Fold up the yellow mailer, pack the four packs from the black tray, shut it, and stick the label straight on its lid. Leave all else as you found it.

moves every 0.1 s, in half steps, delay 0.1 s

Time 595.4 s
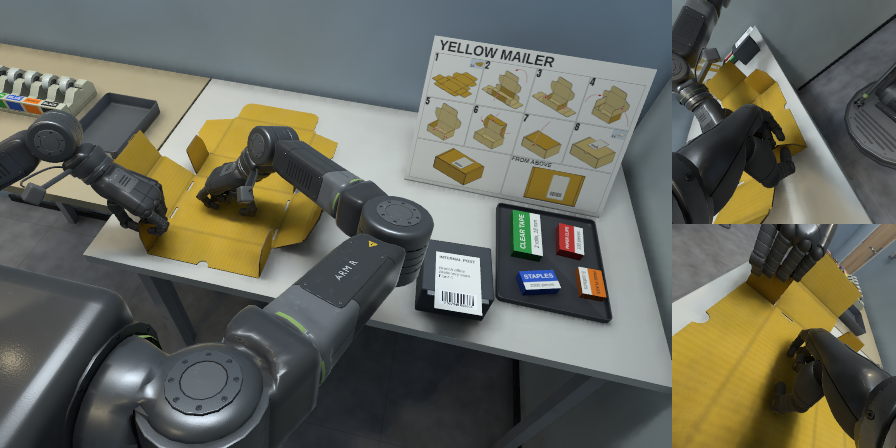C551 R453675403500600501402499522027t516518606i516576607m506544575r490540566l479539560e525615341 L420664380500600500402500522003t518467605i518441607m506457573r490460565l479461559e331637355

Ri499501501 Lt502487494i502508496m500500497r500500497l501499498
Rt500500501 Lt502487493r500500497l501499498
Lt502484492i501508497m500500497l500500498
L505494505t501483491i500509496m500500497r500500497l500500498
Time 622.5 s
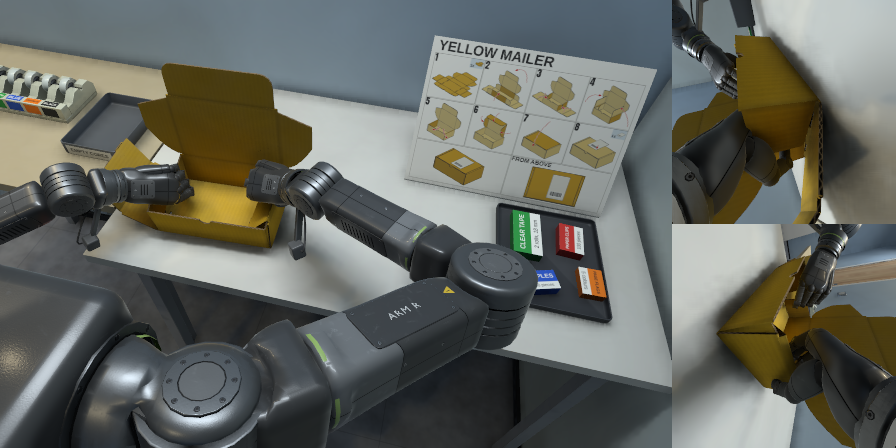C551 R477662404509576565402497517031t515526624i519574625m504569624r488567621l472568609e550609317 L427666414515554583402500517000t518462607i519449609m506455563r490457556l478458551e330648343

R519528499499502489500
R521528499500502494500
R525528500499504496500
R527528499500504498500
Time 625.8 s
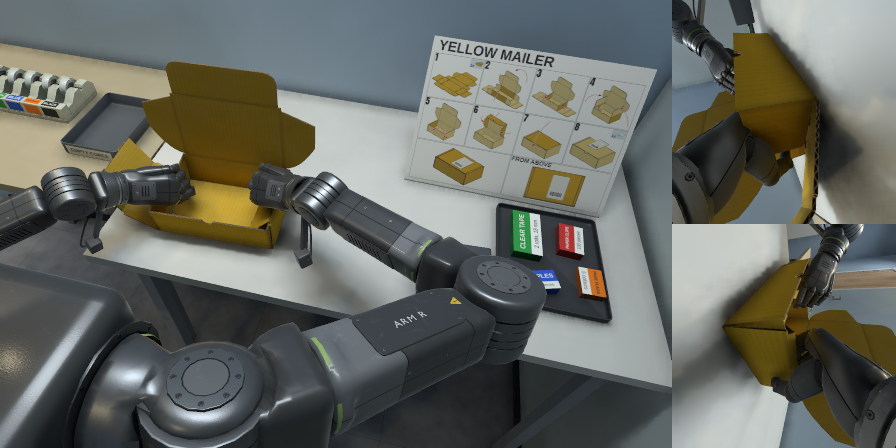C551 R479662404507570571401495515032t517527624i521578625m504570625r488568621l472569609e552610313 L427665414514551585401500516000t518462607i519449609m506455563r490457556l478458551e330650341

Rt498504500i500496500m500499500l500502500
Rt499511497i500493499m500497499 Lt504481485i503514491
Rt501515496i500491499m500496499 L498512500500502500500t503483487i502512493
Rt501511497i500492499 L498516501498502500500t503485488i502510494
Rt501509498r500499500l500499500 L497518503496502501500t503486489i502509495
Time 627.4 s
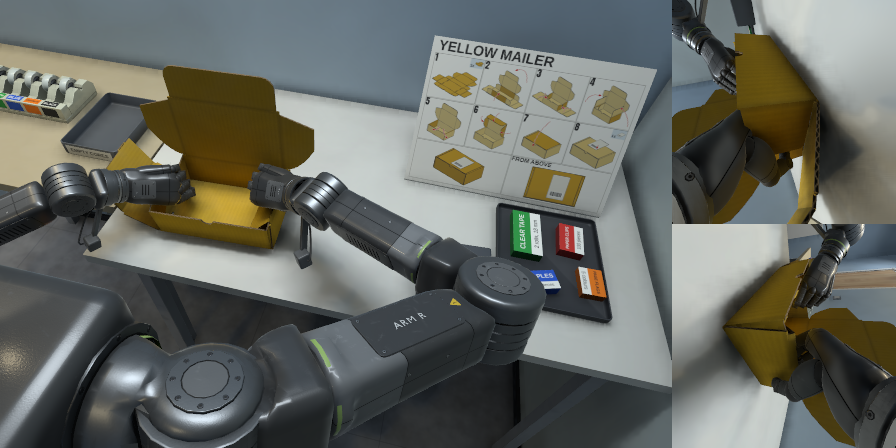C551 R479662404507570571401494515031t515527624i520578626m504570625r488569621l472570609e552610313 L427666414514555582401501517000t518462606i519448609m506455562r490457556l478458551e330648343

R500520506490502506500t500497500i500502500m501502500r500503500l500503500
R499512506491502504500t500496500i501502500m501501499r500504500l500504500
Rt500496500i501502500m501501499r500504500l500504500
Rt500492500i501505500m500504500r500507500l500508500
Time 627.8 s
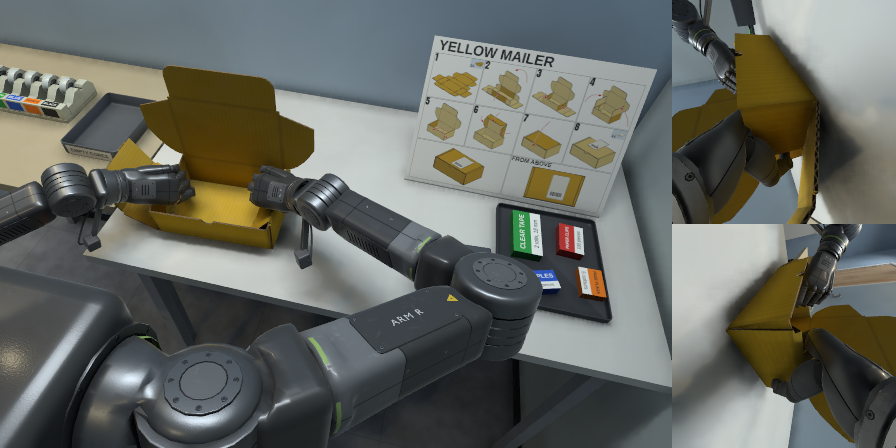C551 R479665404505573568402491516038t515525624i520581626m504574625r488571621l472573609e551610315 L427666414514555582401501517000t518462606i519448609m506455562r490457556l478458551e330648343

Rt500492500m500504500
Ri501503500m500504500
hold
L498518508500500500500t502491495
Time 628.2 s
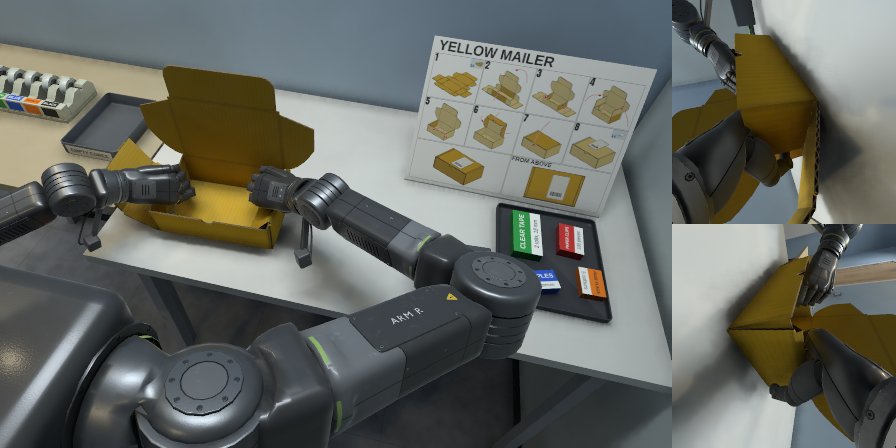C551 R479665404505574567402491517051t515517624i521586625m504579625r488578621l472580609e551610315 L427666414514555582401501517000t518462606i519448609m506455562r490457556l478458551e330648343

Rm500499500 L499520512i501505497
Rm500498500 L498522516500500502500t502492495
Ri500498500 L498524516500500502500t501494497i502507495
Lm500500501
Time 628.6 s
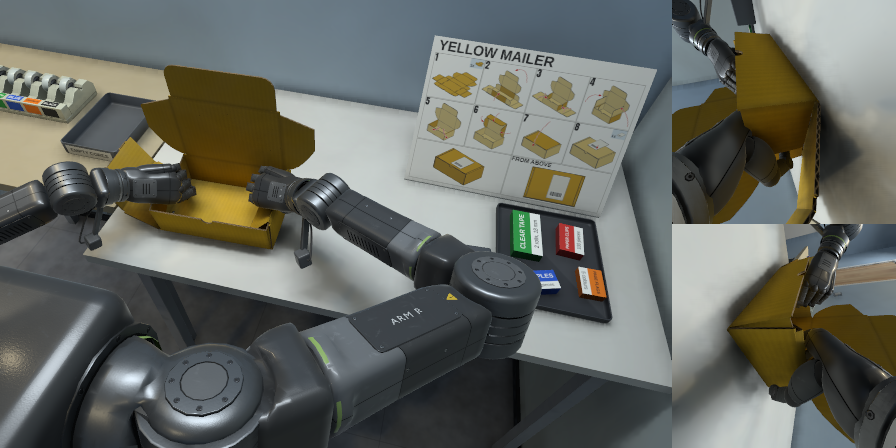C551 R479665404505574567402492517052t515516624i521587625m504579625r488578621l472581609e551610315 L427667414514556582401501517000t518462606i519448608m506455562r490457556l478458551e330648344

Rm500499500
Ri500498500
Rm500499500 Li497506496
Ri500498500
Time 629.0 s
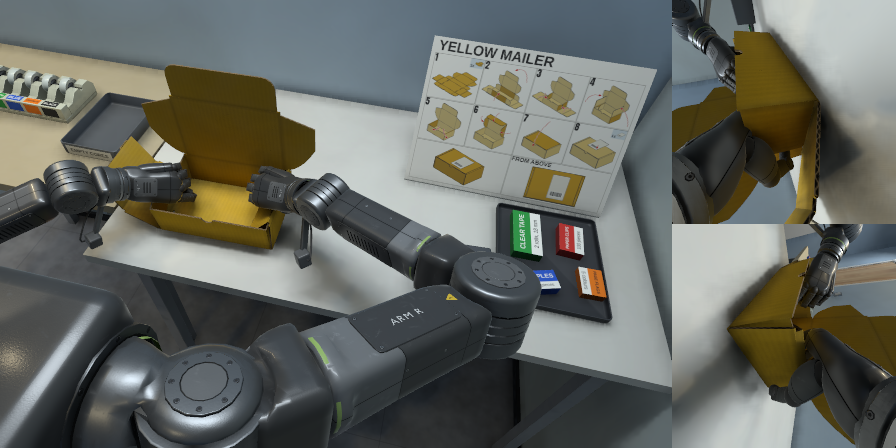C551 R479665404505574567402492517051t515516624i521586625m504578625r488578621l472581609e551610315 L428667415514556582401501517000t518463605i524449608m506455561r490457556l478458551e331648344

Lt501493498
Ri501498500
Lt501489496i501509494m500501503l501500501
Ri500497500 L498518508502502500500t502484492i503514490r500500501
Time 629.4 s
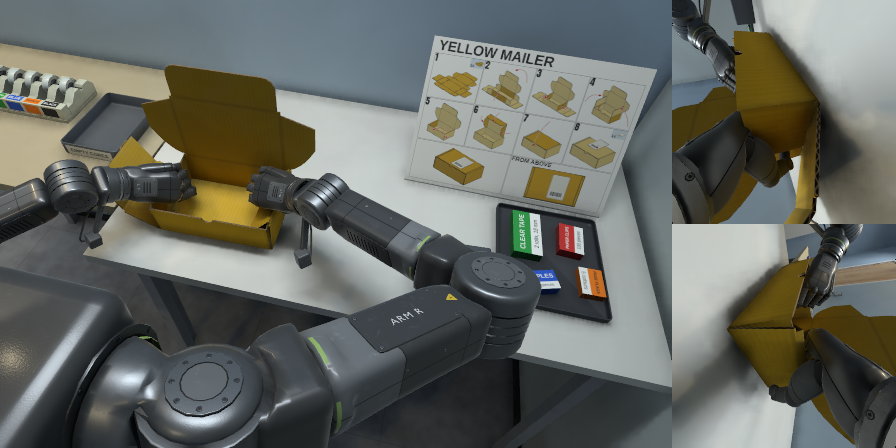C551 R479665404505574567402492517051t515516624i521586625m504578625r488578621l472581609e551610315 L428667415514556581401501517000t517463606i519449608m506454561r490457556l478458551e331648344

L499516504504502501500t502482490i503515488
L500514502504504499500r499500500
L500512502t501490495i501509494m500500501r500500499
L500512502504502499500t500499499i500501499
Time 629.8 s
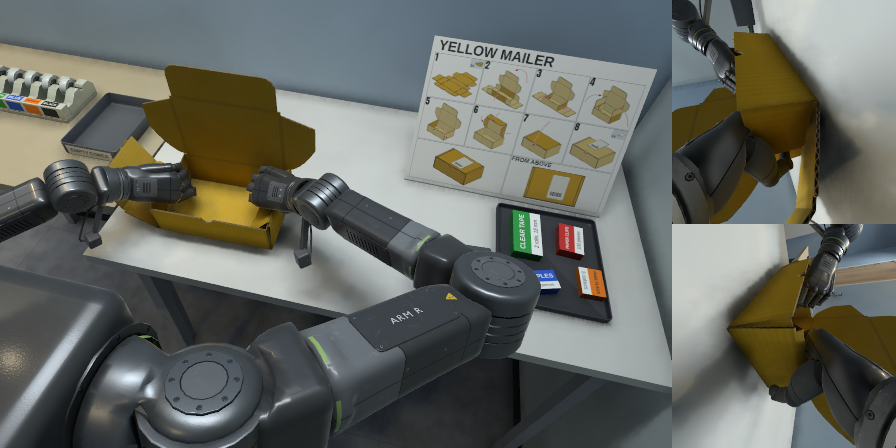C551 R479665404505574567402492517050t515516624i521585625m504578625r488578621l472581609e551610315 L428667415515556581402501518000t517463606i519449608m506454561r490457557l479458552e330647344

Lt500501500i500499500
Lt500502500i500498500
Lt500502500i500498500
Ri500499500 Lt500503500i500497500
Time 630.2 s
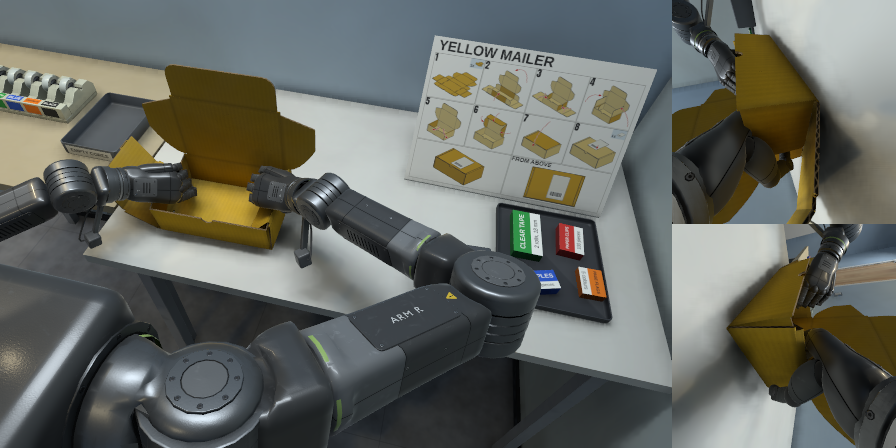C551 R479665404505574567402492517050t515516624i521584625m504578625r488578621l472581609e551610315 L428667415516556581402501519000t517464606i520448608m506454561r490457556l478458552e330647344

Lt500508502i499490500m500500504r500501502l500501502
Lt500508502i499491500m500501507r500503504l500500503
Lt500508502m500502510r500502506l500501504
Lt500504499i499498500m500502514r500501504
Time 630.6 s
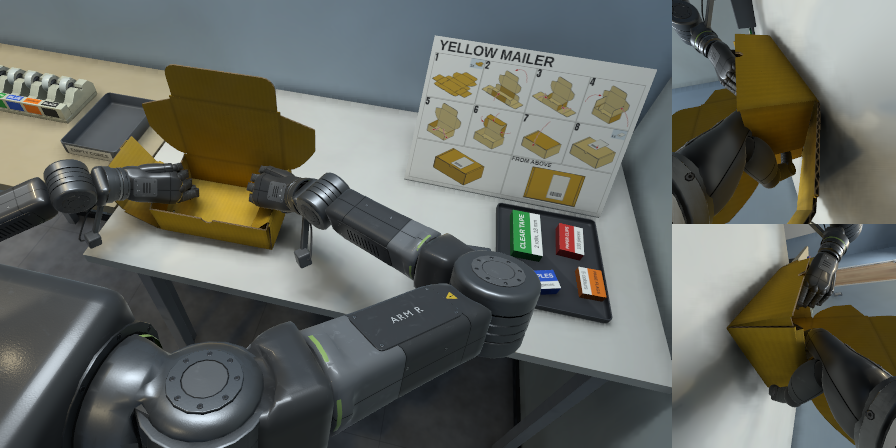C551 R479665404505574567402492517050t515516624i521585625m504578625r488578621l472581609e551610315 L428667414516556581402501519009t517471607i519440608m506454562r490458558l478459553e330647344

Lm501501511r500500502l500501502
Lt500500498m501500510r500500502l500500502
Lt500497500m500499511
Lm499498511r500500502l500500502
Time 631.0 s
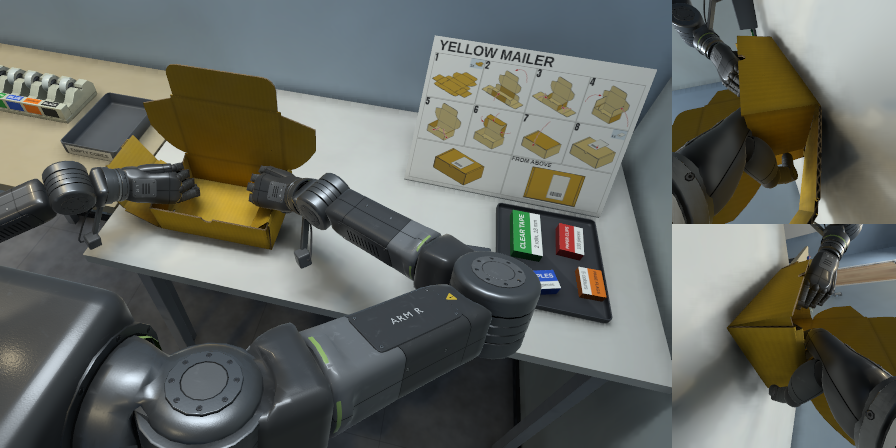C551 R479665404505574567402492517050t515516624i521585625m504578625r488578621l472581609e551610315 L428666414517554582402501519013t517475606i518438608m507457570r490460562l478460556e330647344

Lt500497500m499498512r500500502
Lr500500502
L495522511t500496500m500500503l501501501
L494524515t500497499i500504498m500500499
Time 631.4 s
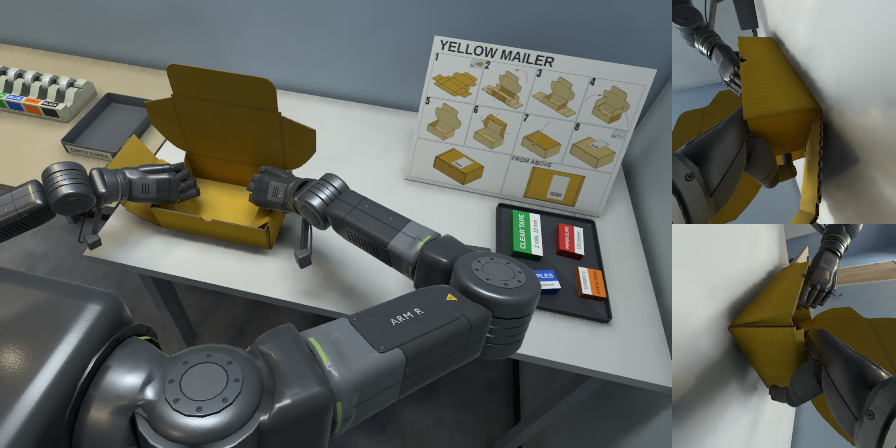C551 R479665404505574567402492517050t515516624i521585625m504578625r488578621l472581609e551610315 L428665414517554583402502519010t517472606i518437608m506456576r490460565l478460558e330647344

L495524519t501493497i501508496m500500498r500500498l501500498
L497524522499498504500t501491496i502509495m500500497r500500497
L499520520t501494498i501506498m500500497
L498514514t500503503i499494503m500500501r500500502l500501502
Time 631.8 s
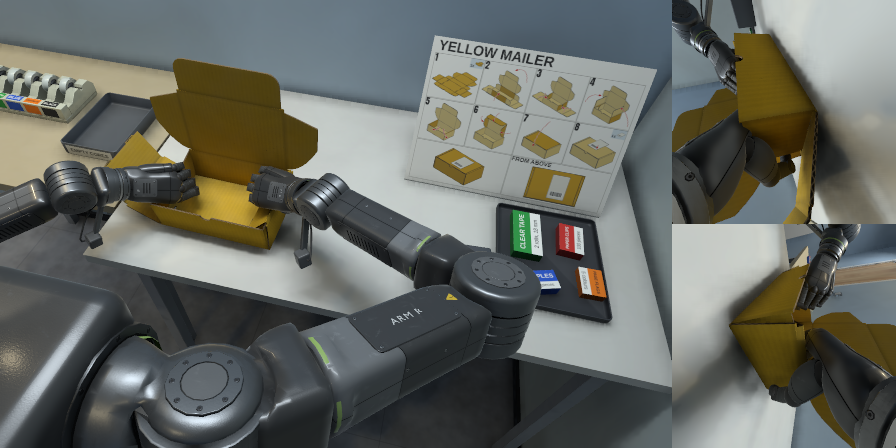C551 R479665404505574567402492517050t515516624i521585625m504578625r488578621l472581609e551610315 L428667416516555582402501519000t518465604i519444605m507456573r490460564l479460557e330647345

L498512508t499506503r500500502l500500502
Lt499507503m500501503l500500502
Lt499504502m499500503r500500501l500500501
hold
